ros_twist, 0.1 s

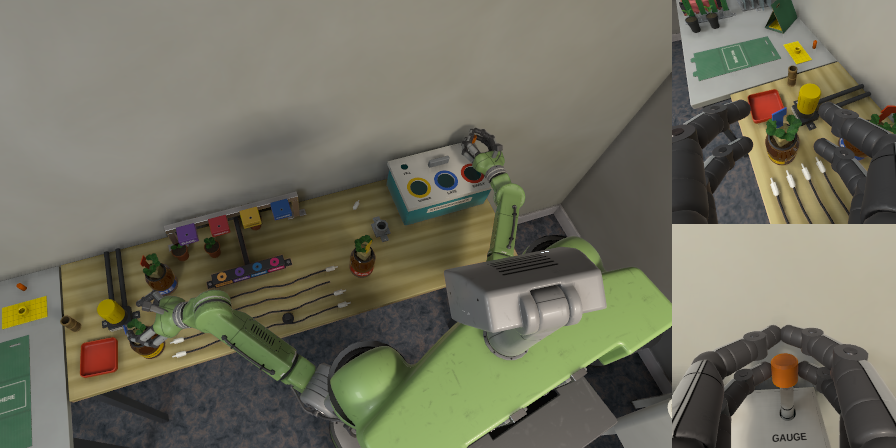R 624 -565 214, 97 -24 -8, -24 -97 0, 0, tips 19 -8 146, 18 5 146, -18 19 147, -18 -18 147. L 524 545 282, 48 66 -57, 81 -59 0, 57, tips 18 37 147, 18 -37 147, -18 -37 147, -18 37 147. Base. Camera -3 323 1446, 40 -25 -88, -49 -87 2

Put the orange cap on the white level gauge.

right_twist: {linear: {x: 0.004, y: -0.009, z: -0.020}, angular: {x: 0.00, y: 0.00, z: 0.00}}
right_gripper: {position: 0.000}
right_thumb: {thumb_x: 0.000, thumb_y: 0.000, thumb_z: 0.000}
right_index: {index_x: 0.000, index_y: 0.000, index_z: 0.000}
right_middle: {middle_x: 0.000, middle_y: 0.000, middle_z: 0.000}
right_ring: {ring_x: 0.000, ring_y: 0.000, ring_z: 0.000}
left_twist: {linear: {x: 0.000, y: 0.000, z: 0.000}, angular: {x: 0.00, y: 0.00, z: 0.00}}
left_gripper: {position: 0.057}
left_thumb: {thumb_x: 0.000, thumb_y: 0.000, thumb_z: 0.000}
left_index: {index_x: 0.000, index_y: 0.000, index_z: 0.000}
left_middle: {middle_x: 0.000, middle_y: 0.000, middle_z: 0.000}
left_ring: {ring_x: 0.000, ring_y: 0.000, ring_z: 0.000}
cmd_vel: {linear: {x: 0.000, y: 0.000}, angular: {z: 0.00}}
